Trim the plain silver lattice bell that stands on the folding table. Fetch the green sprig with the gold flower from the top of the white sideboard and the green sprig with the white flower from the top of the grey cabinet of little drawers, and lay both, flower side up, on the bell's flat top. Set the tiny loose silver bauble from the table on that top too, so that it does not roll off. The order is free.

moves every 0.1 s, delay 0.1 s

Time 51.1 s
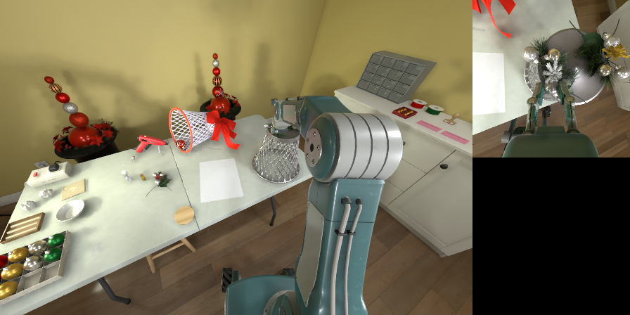C545 R546615410507582557596479519023 E500545

hold
hold
hold
hold
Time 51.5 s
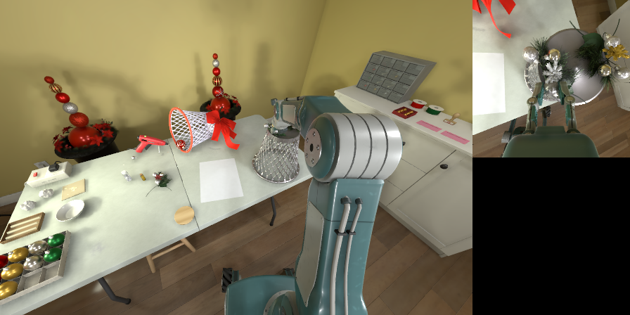C545 R546615410507582557596479519023 E500545

hold
R500498498500500500510
hold
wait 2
R501498499
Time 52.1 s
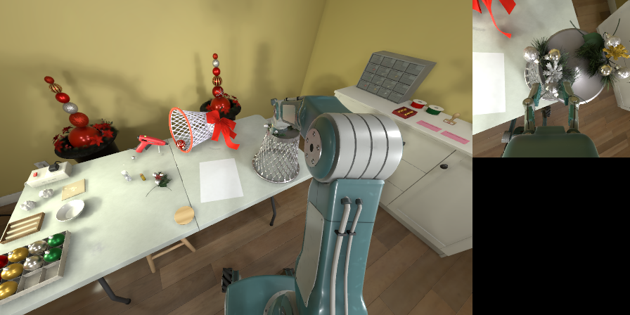C545 R546615410507582557596479519033 E500545

R501492499
R501485499
R501473499
R501462498
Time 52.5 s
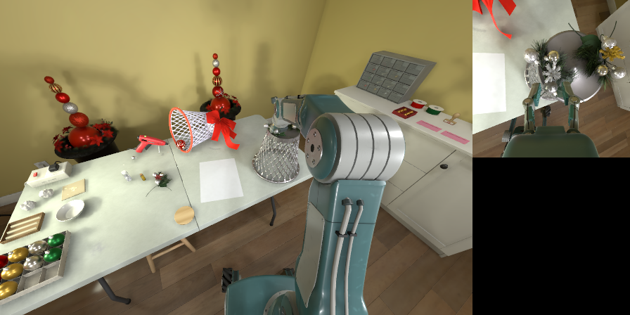C545 R546612410507582557596479519033 E500545

R500453494
R500449488
R500451478
R500455468
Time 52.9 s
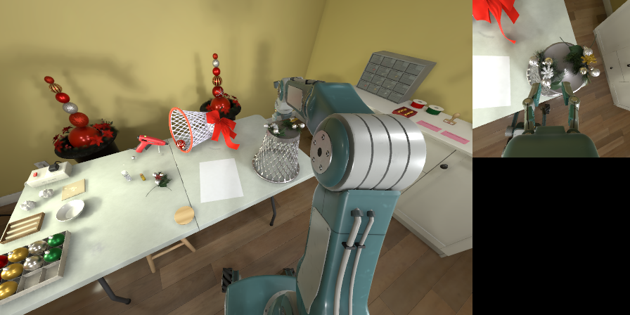C545 R545594407507582557596479519033 E500545

R499464460
R499473456
R499483460
R500490469
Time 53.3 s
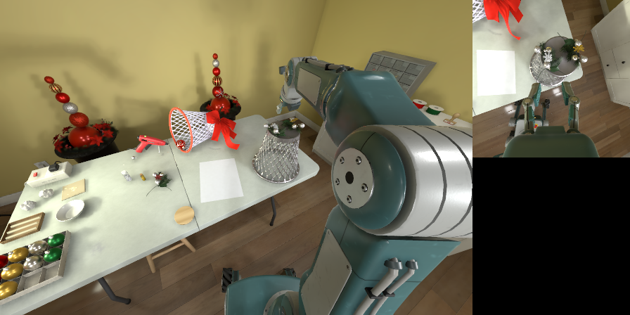C545 R545578392507582557596479519033 E500545

R500495482
hold
hold
hold
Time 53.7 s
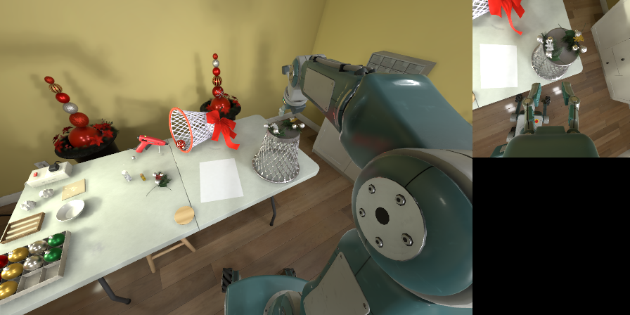C545 R544576383507582557596479519033 E500545

hold
hold
R502499499
hold
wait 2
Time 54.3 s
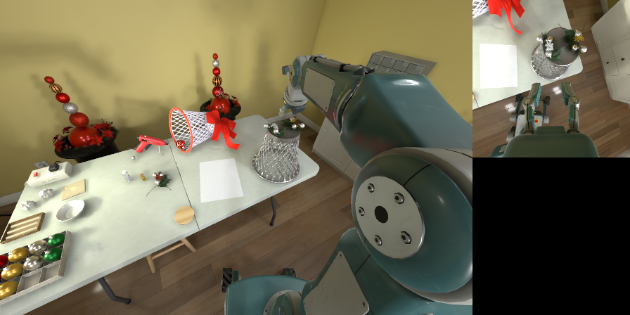C545 R545576383507582557596479519033 E500545

B501502502
B504510509
B507520518
R496498500 B511532527
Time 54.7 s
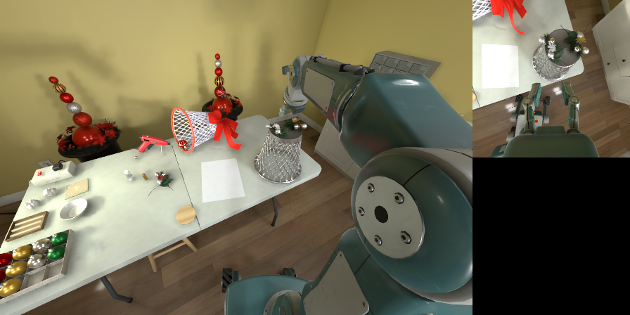C545 R544576383506582557596480519033 E500545

B514542536
B516550543
B518556549
B519560553
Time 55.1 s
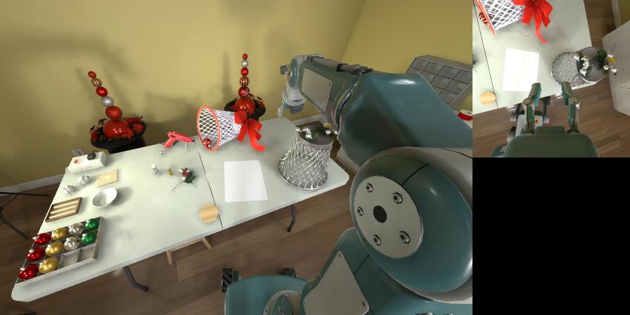C545 R543576384506582557596479519033 E500545

B520562556
B520563557
B519562556
B518560554
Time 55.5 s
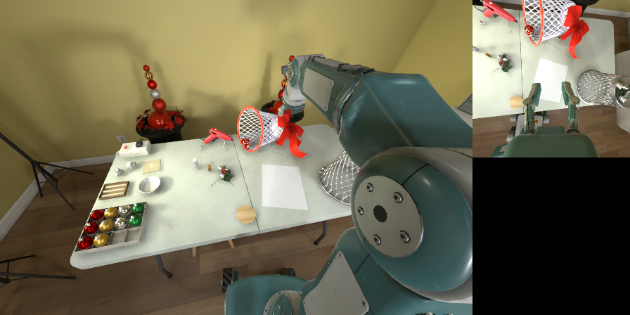C545 R544576384507582557596479519033 E500545

B517555550
B516549544
B514541537
B511532529
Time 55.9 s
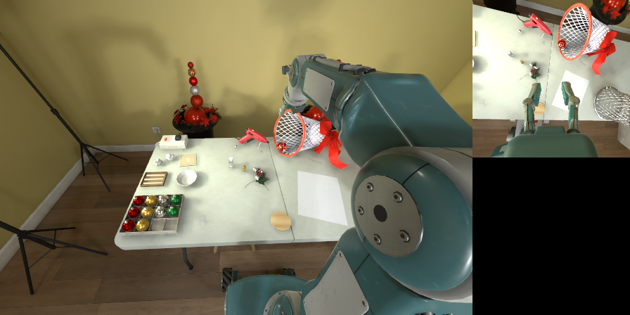C545 R545576384507582557596479519033 E500545

B507521520
B504510510
hold
hold
